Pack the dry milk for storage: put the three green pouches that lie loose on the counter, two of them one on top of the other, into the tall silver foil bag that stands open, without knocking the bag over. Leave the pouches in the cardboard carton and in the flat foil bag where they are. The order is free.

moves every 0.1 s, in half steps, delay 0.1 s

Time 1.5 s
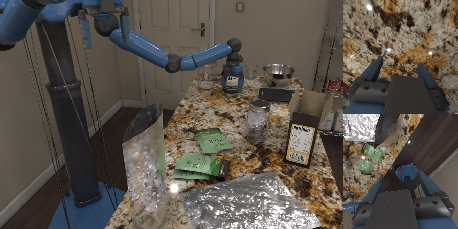C527 R452550448500600500413500451094e391517493 L573651610502600500433501574094e494610602

hold
R506496496497500497500 L498498495500496500500
R516492487493500491500 L495496485501490498495
R523490481492500488500 L493494469502482496500
R526488480490500487500e519546486 L489494454502474496492
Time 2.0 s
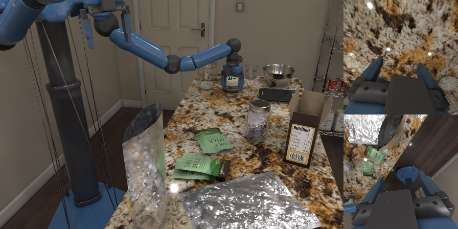C527 R454549446504600497413502451094e391517493 L573651608503600501429502570094e494611601

R523490481490500487500e519544486 L485494446502468496500
R520490482492500488500e510536491 L487492443502464494496
R519490486490500487500e513534490 L485490442501464492500
R516488487490500487500 L485490442498466488497
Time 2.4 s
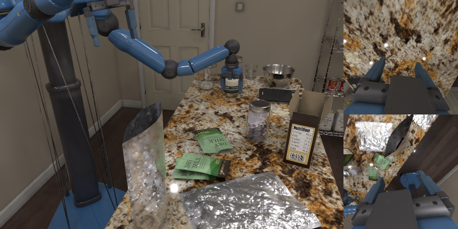C527 R459547442514599490413507451094e394526490 L570649596507600504414504550082e491616595

R516486487489500485500 L486492444498466488500
R519482486486500481500 L487490443498466488496
R515488485486498481500 L488490441496466488500
R506492481486498481500 L486492440495466487497
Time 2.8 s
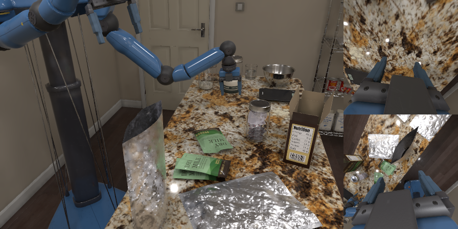C527 R463544439526595481415513450094e396535489 L567647583515599505404513526075e486621588

R497498475486496481500 L486490440494464489500
R494502472484492480500 L486490440493464491496
R494506474481492479500 L486490440492466492500
R491512475481490479500 L484490439492466492496
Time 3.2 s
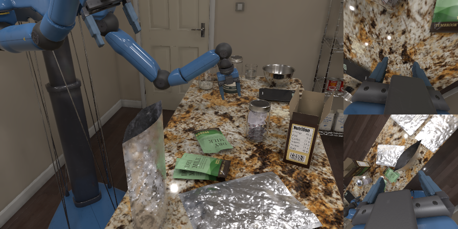C527 R463543434541587472419519444094e397549485 L564645570522597506403522498068e482624582

R488520478480488481500 L484490439492464492500
R486526481477486482500 L483490437490464492497
R485532483479486483500 L483490437490464494500
R482538486478484484500 L485490437490464494496
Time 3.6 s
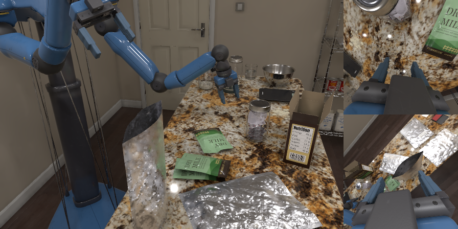C527 R460548429556574463428521433094e394568481 L561643556526596506408527471061e479625575

R480544490478482486500 L486490436490464494500
R482550492479482487500 L483490437489466495496
R483554495481482488500 L483490437489466495500
R484558498481482488500 L485490437489464495497
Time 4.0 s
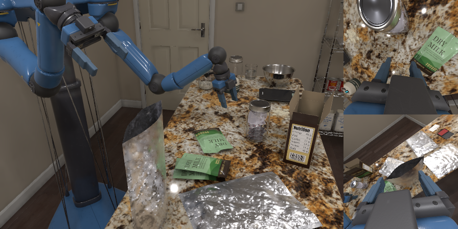C527 R456559427568561460440516422094e387588480 L557641542529596506421527445053e477625568

R483566499479480489500 L485490437491464496500
R481572503479480489500 L484490439491464496496
R481576503481480488500 L482490438491464496500
R481578503483482489500 L483490441493466497497
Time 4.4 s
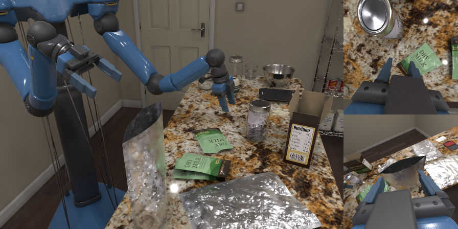C527 R452574427579549463454507412094e377608483 L554639528530595508440525424046e476622560

R479580504486484488500 L484490444493468497500
R478582506486484486500 L485492448494468498500
R476582505488488486500 L487492453497470497500
R475580503490492487500 L487492458497474497495
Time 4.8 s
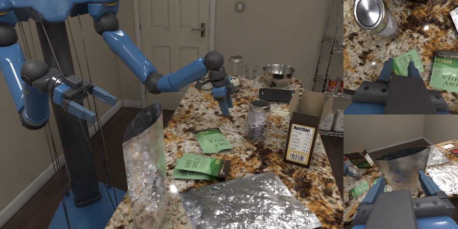C527 R448592428588536468465501406094e364625491 L551637515530595511462522410043e476618553

R473580502493494486500 L488492460496476498500
R471582501495498487500 L489494463497478501500
R472574499496500490500 L490494466497480501500
R473564497498502490500 L491494470497480501500
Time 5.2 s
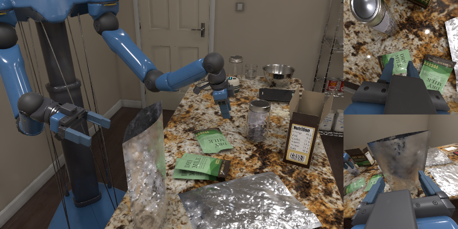C527 R442610428592526469468499405094e352637501 L548636507528595515479521405038e476613546

R479550498499502491500 L492496477497486501500
R487534499500502496500 L495496485498492499497
R492516499 L497498492498494499497
hold
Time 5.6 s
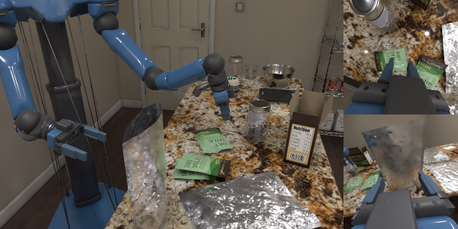C527 R438620427592521468467500406094e346641508 L547635502527595516489520403038e476609543

L499500502500500500497
L499500502500502500497
hold
hold
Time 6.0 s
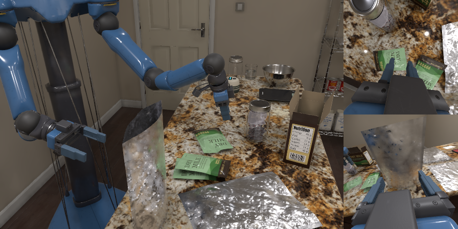C527 R438620427592521468467500406094e346642508 L547635502527595516489519403035e476609543

R499500502 L500500500
R499508502e499510502 L500508500e501506498
R500522500e499524502 L500522500e501522498
R500538500e499538502 L500538500e500536500
R500548500e498542504 L500548500e499542502
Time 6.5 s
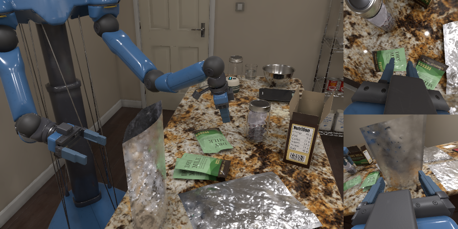C527 R437624428592521468467500406094e346644508 L547639502527595516489519403035e476611543

R500550500e498542504 L500550500e499542502
R500542500e499540502 L500542500e500540500
R500538500e500540500 L499536502e500538500
R500536500e500540500 L499534502e501538498
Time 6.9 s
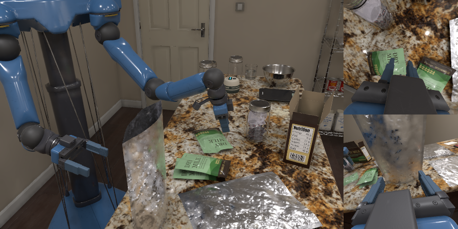C527 R438634428592521468467500406094e345653509 L547649502527595516489519403035e476621543

R500536500e500540500 L500538500e501538498
R500536500e500540500 L500538500e501538498
R500538500e499540502 L500538500e500538500
R499536502e499540502 L500536500e500538500
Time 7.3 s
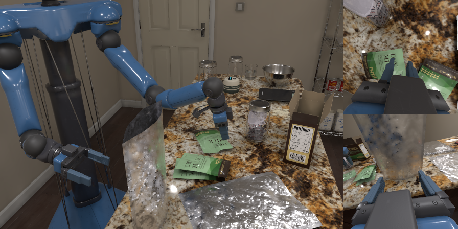C527 R438643427592521468467500406094e345662509 L547658502527595516489519403035e476630543

R499528502e501538498 L499528502e503534497
R500512500e502524496 Le503520497
L500500500
hold
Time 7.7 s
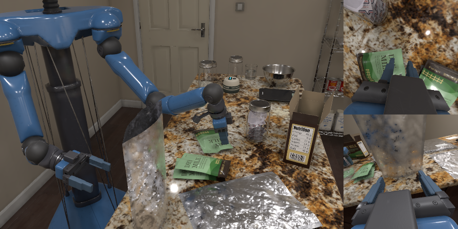C527 R438647427592521468467500406094e346669508 L547663502527595516489519403035e476637543

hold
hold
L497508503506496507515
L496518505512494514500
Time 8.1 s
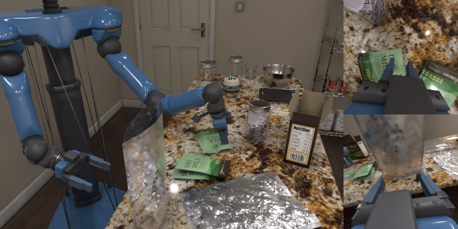C527 R438647428592521468467500406094e346669508 L547663502526595516489520403035e476636543

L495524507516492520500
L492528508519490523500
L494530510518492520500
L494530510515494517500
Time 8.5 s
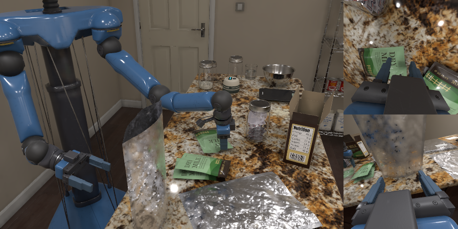C527 R438647427592521468467500406094e346669508 L545669503510595530491531405050e480627539

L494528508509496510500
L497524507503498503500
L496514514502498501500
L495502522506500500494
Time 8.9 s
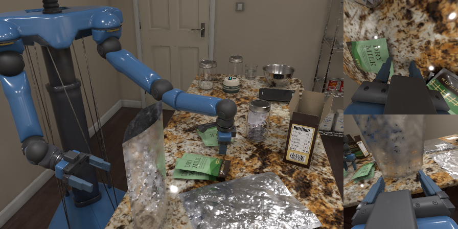C527 R438647427592521468467500406094e346669508 L544674506503593536492536407050e483620537

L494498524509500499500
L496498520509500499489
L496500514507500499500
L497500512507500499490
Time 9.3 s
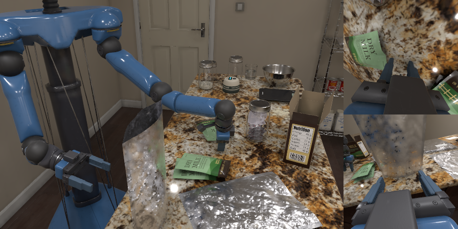C527 R438647427592521468467500406094e346669508 L544674510503591541492541409039e482624539

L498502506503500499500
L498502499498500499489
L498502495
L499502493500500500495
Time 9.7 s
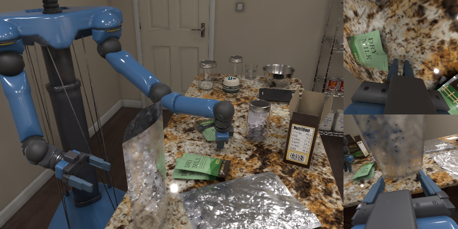C527 R438647427592521468467500406094e346669508 L543675511504591542492542410018e481626539

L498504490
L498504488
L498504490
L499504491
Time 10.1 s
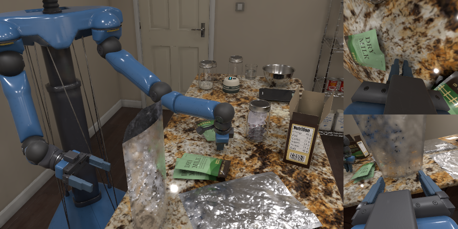C527 R438647427592521468467500406094e346669508 L543676509504590542492543410013e481623538

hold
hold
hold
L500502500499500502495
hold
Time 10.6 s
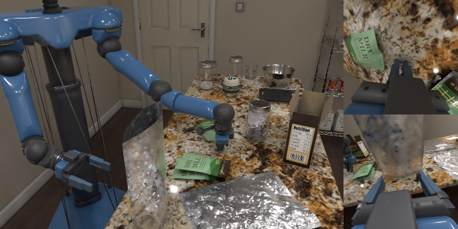C527 R438647428592521468467500406094e346669508 L543676508504591542492542410013e482622537

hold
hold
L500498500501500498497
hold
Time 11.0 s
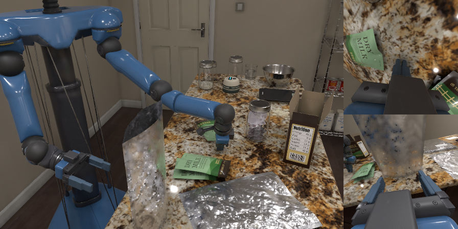C527 R438647427592521468467500406094e346669508 L543676508503591542492542410005e482621537

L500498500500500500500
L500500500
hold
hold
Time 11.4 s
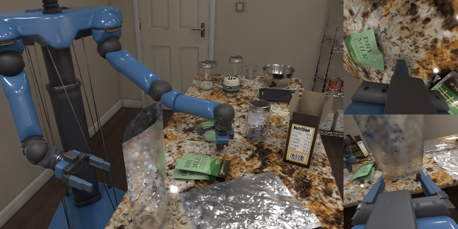C527 R438647427592521468467500406094e346669508 L543676508504591542492542410000e482621537

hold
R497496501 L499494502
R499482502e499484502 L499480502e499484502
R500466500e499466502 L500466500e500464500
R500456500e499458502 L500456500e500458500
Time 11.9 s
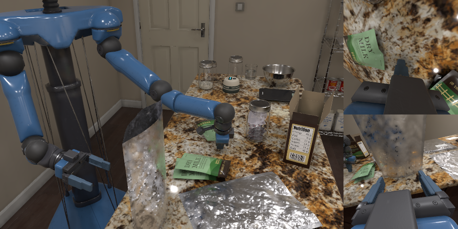C527 R438646428592521468467500406094e346668508 L543674508503591542492542410000e482620537

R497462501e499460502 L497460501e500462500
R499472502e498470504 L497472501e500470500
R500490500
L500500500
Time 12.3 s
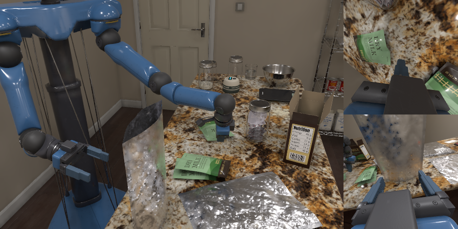C527 R437637428592521468467500406094e346659508 L543666508504591542492542410000e482612537

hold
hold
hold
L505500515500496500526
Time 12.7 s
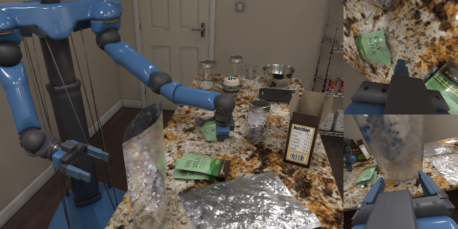C527 R438638427592521468467500406094e346659508 L543666508503591542492542410000e482612537

L512502529500490500538
L519506543500484500500
L523508553500480500500
L523510555500480500500
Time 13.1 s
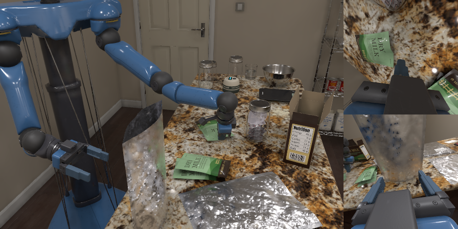C527 R437637427592521468467500406094e346659508 L545667513501591542499542409003e484613540

L520510552500482500500
L512514544502486501500
L505522535503492499500
L501524524503496499500
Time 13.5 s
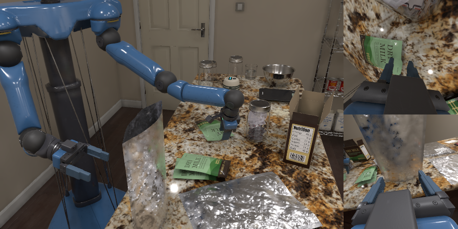C527 R438637428592521468467500406094e346659508 L549670524494590542511543410038e487614546

L498522516
L495512522504500502500
L493504527504500502489
L494498519
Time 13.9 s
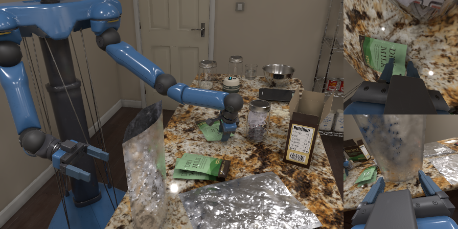C527 R438638427592521468467500406094e346659508 L549674529494589544512545411038e487619548

L496500509498500499479
L500502500
L500504494500500500496
L500504489
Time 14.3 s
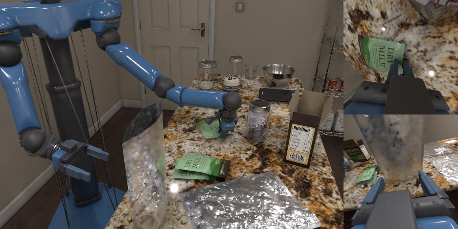C527 R438637428592521468467500406094e346659508 L548675532494590544513544411017e485622550

L500504489500500500497
L502502490500500500493
L501502492
L500502496500500500510
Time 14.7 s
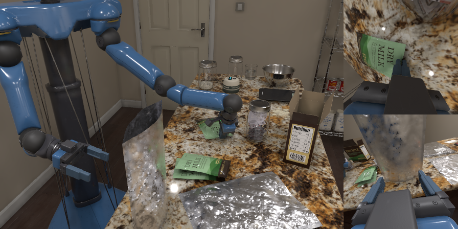C527 R438637427592521468467500406094e346659508 L549676530494589544513545411003e486619548

hold
hold
hold
hold
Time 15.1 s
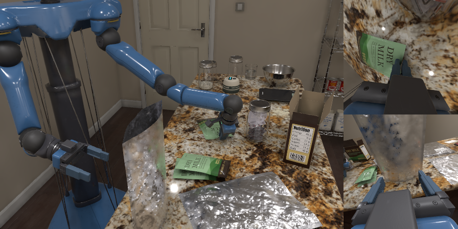C527 R438637428592521468467500406094e346659508 L548676529494589544513545411013e486618548

hold
hold
L500500500500500500495
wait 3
L499500502500500500497
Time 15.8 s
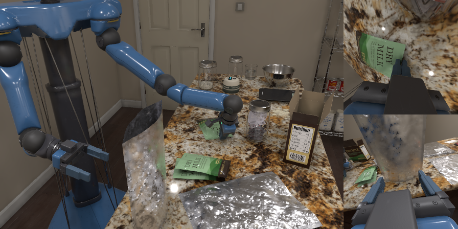C527 R438637428592521468467500406094e346659508 L549676529494589544513545411006e486618548

hold
L500500500
hold
L500500500500500500497
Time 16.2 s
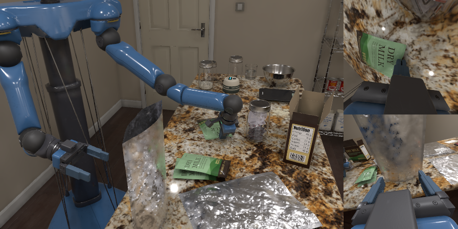C527 R438637428592521468467500406094e346659508 L548676529494589544513545411002e486618548

hold
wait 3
R500496500 L500498500
R500488500e499490502 L500490500e499492502
R500476500e499476502 L500478500e499480502
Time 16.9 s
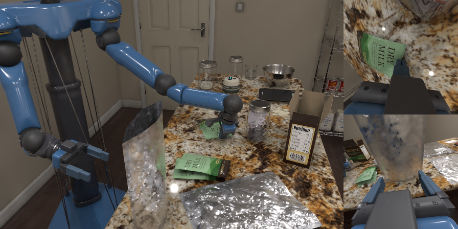C527 R438637428592521468467500406094e346659508 L549675529494589544513545412002e486618548

R499464502e499466502 L499464502e499468502
R499454502e500460500 L499454502e499464502
R499450502e501458498 L499448502e499462502
R500456500e500460500 L500454500e500460500
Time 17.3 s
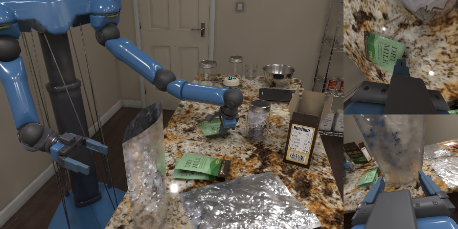C527 R438630428592521468467500406094e346652508 L549668529494589544513545411002e486612548

R500462500e499462502 L500460500e500460500
R500462500e499462502 L500460500e500462500
R498462499e499462502 L500462500e500462500
R498462499e499462502 L500462500e500462500
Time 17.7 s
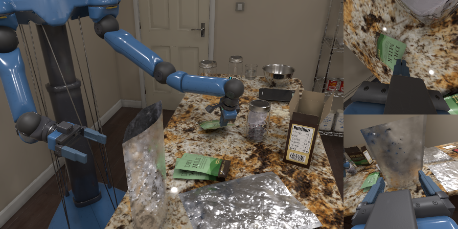C527 R438620428592521468467500406094e346643508 L549659529494589544513545411002e486603548

R500462500e499462502 L500462500e500462500
R499460502e499462502 L500460500e500462500
R499464502e498462504 L500462500e500462500
R500464500e498462504 L500462500e500462500
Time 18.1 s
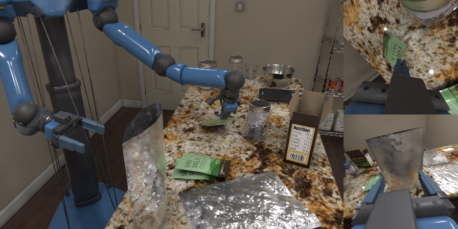C527 R438611428592521468467500406094e346635507 L549650529494589544513545411002e486595548

R500460500e500462500 L500460500e500462500
R500460500e499462502 L500460500e500464500
R498464499e499462502 L500462500e499464502
R498462499e499462502 L498462499e499464502
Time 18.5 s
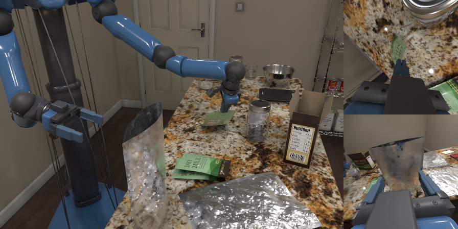C527 R438603428592521468467500406094e346627507 L549642529494589544513545411002e486586548

R499464502e498462504 L498464499e500464500
R499470502e498464506 L500470500e500462500
R500482500e498472506 L499480502e500470500
Le499486502
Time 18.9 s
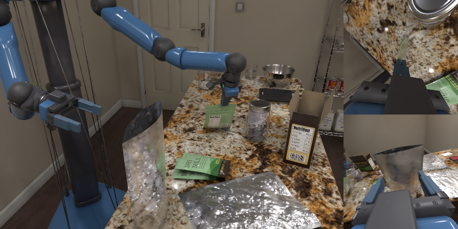C527 R438596428592521468467500406094e346618508 L549634529494589544513545411002e486578548

hold
hold
hold
L500498500
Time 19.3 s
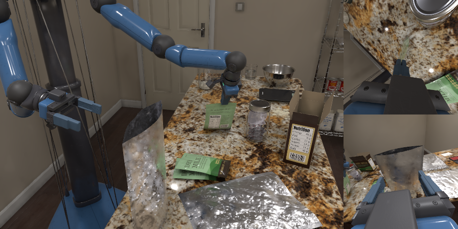C527 R438595427592521468467500406094e346617508 L549633529494589544513545411002e486576548

hold
L499500502
L498508504
L498512504500500500516
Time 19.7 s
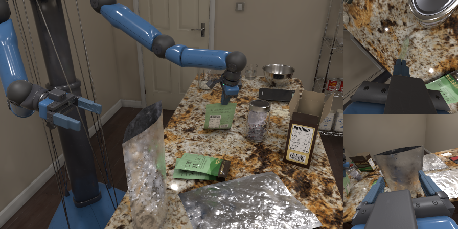C527 R438595427592521468467500406094e346617508 L549634529494589544513545411002e486576548

hold
hold
hold
hold
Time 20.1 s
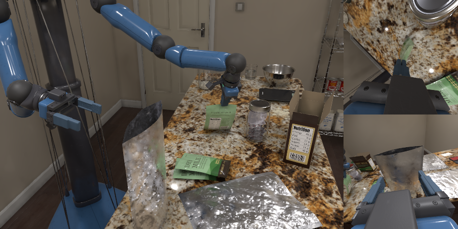C527 R438595427592521468467500406094e346617508 L548635529494589544513545411004e486577548

hold
L499502502498500499500
L500510506496500500500
L499518508494500500500
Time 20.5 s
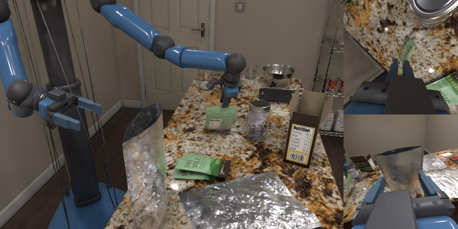C527 R438595427592521468467500406094e346617508 L548636529494590544513544411018e486577549

R499498502 L497520507492500499500
L498520506492500499500
L500516506494500500500
L498510504496500498500
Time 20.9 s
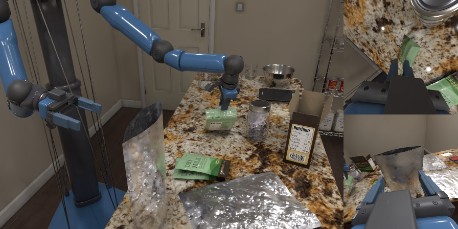C527 R438595428592521468467500406094e346617508 L548640531494592539513539409018e484583552

L499504502
hold
L499500502500500500493
hold
